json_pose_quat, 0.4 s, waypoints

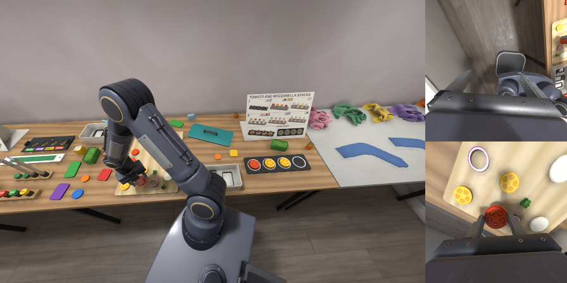R 447 -218 828, 0 0 -100, -48 -88 0, 53. L 335 271 1248, 0 0 -100, 0 -100 0, 110. Base. Head -70 52. Camera -2 -70 1523, 21 -58 -79, -94 -34 0
{"right": {"position": [0.447, -0.218, 0.828], "rotation": [0.001, -0.969, 0.246, 0.001], "gripper": 0.053}, "left": {"position": [0.335, 0.271, 1.248], "rotation": [0.000, 1.000, 0.000, -0.001], "gripper": 0.110}, "base": [0.000, 0.000, 0.000], "head": [-1.224, 0.907]}

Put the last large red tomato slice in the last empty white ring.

{"right": {"position": [0.360, -0.319, 0.877], "rotation": [0.001, -0.955, 0.297, 0.001]}, "left": {"position": [0.335, 0.271, 1.249]}, "head": [-1.222, 0.906]}
